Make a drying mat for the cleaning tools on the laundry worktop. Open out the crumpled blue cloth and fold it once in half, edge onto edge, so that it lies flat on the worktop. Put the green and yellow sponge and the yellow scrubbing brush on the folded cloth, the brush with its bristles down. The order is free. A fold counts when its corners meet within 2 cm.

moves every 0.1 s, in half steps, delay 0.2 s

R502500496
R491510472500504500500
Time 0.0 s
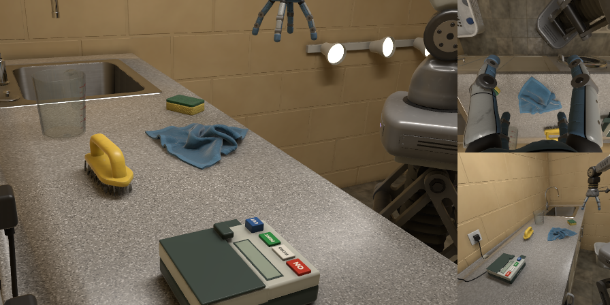C523 R534550552501600499468500405126t500427623i572500623m500572623r428500623e597476524

R473526437500510500500
R460538416500516500500
R458540410500520500500
R458538412500522502500
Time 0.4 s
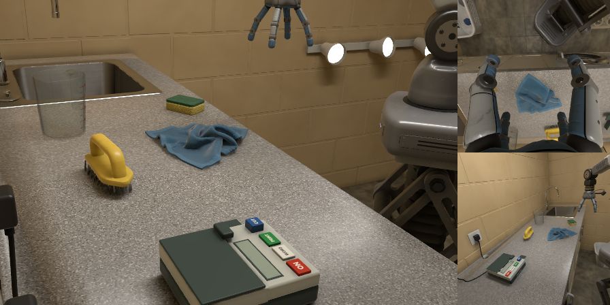C523 R530553544501600499463500407126t500427623i572500623m500572623r428500623e595477522

R458538414500522502500
R460540412500522502500
R458540412500522502500
R458538412498522500500
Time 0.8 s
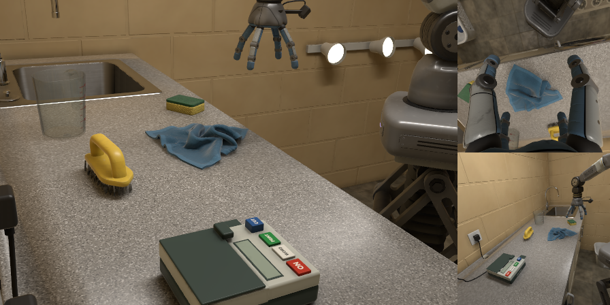C523 R520563522501600500446501416126t500427623i572500623m500572623r428500623e585481516

R458538414498522500500
R460538414500522502500
R460538414500522502500
R460540414498522502500
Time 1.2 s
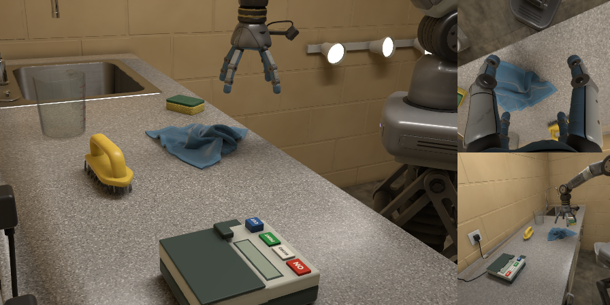C523 R510572503501600500433501426126t500427623i572500623m500572623r428500623e575489508

R460540414498522502500
R462544420500522502500
R467552427500522502500
R473560437498520500500
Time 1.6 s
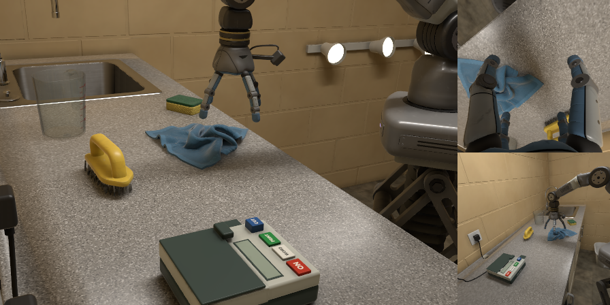C523 R502580487500600500423500437126t500427623i572500623m500572623r428500623e568498501

R478564449498520500500
R482566459500520502500
R486568467500516502500
R493550476500508502500
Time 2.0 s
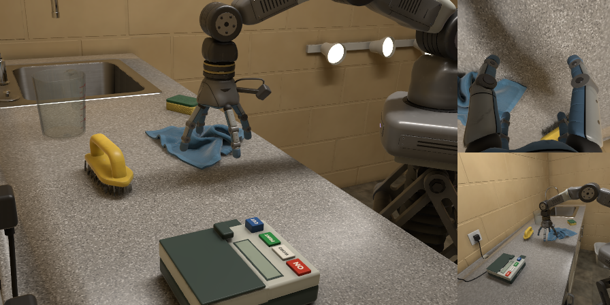C523 R496593475501600500413501450126t500427623i572500623m500572623r428500623e560515494

R500522490
hold
hold
hold
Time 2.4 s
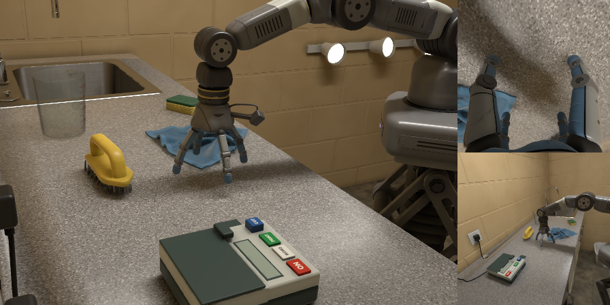C523 R494602471500600501411500455126t500427623i572500623m500572623r428500623e557525491

R506502500
R508506500
R510508500
R510508502
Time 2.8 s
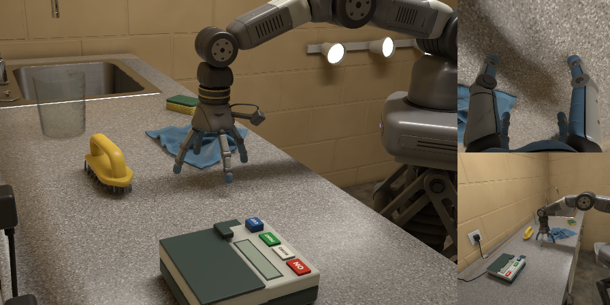C523 R494602471500600500411500455126t500427623i572500623m500572623r428500623e558525491

R510508502
R510508502500502500500
R508508500
R508508500500500500500
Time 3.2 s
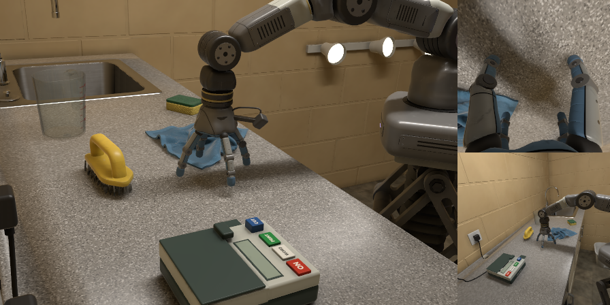C523 R496604472500600500411500455126t500427623i572500623m500572623r428500623e558523491

R506510500
R504510498
R504512498
R504512498
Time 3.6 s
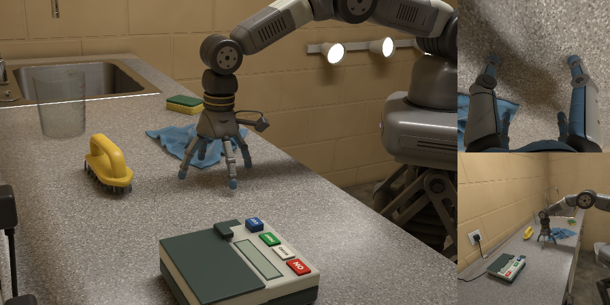C523 R497606472500600500411500455126t500427623i572500623m500572623r428500623e558523491

R502510498
R502510498
R504512498
R504500498
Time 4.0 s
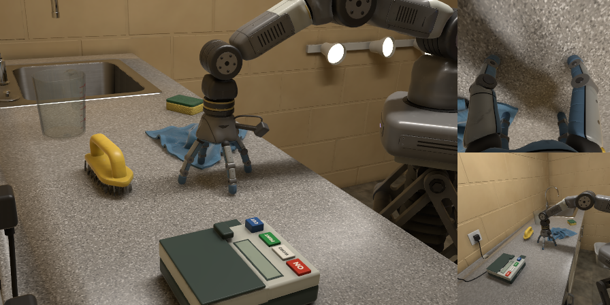C523 R496608472500600500411500455126t500427623i572500623m500572623r427500623e558524491

hold
hold
Rr502500501
hold
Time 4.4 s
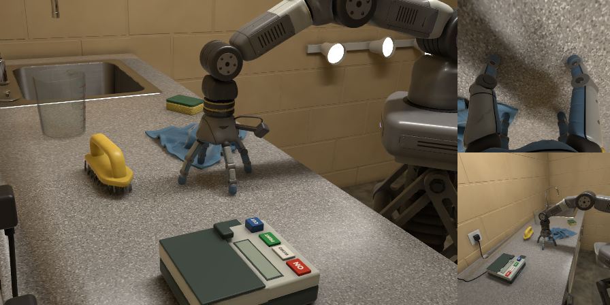C523 R496608472500600500411500455126t500427623i572500623m500572623r426500623e558524491

hold
R509502484
R517504469r502500501
R524504455
R528504445r503500501
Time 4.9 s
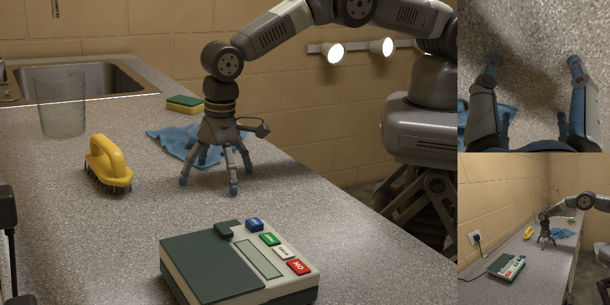C523 R497608470500600500410500455126t500427623i572500623m500572623r426500623e558524490

R529502441r504500502
R529502443r505500502
R529502443
R527502441r506500502
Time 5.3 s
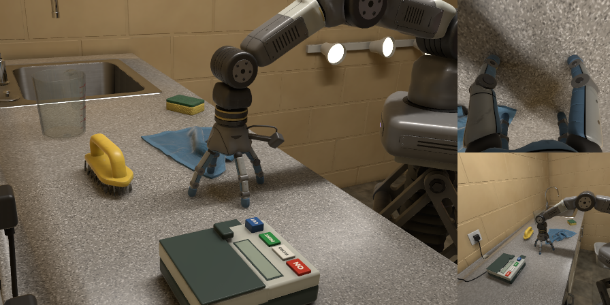C523 R503608459499600501411500455126t500427623i572500623m500572623r425500622e560524485

R527504441
R529504443
R529502443
R527502441r506500502
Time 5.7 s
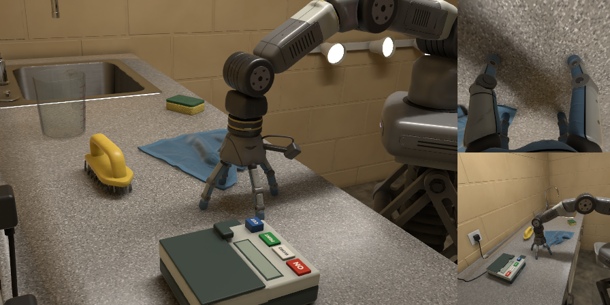C523 R510608445499600501411500455126t500427623i572500623m500572623r426500623e564525477

R527504441
R527504441
R527504441
R526502445
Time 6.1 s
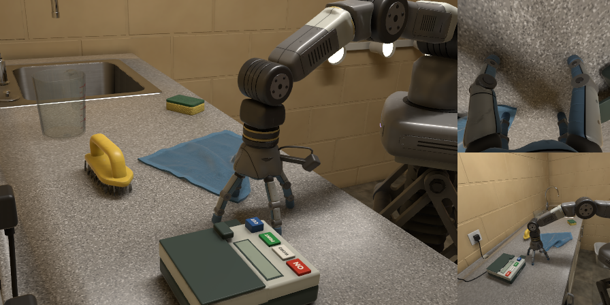C523 R515608434499600501411500455126t500427623i572500623m500572623r427500623e567528472

R516500465
R505492486
R502470492
R502444496498498500500r502500501
